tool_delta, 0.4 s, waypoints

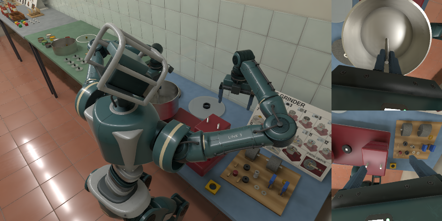R 271 605 747, 0 100 -1, 89 0 -45, 110. L -67 681 996, 0 100 0, -73 0 -69, 12. Base. Camera 952, -2 65 76, 100 4 0

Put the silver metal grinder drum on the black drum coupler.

R499500500500500500500 L661489484501501500488 B500500500
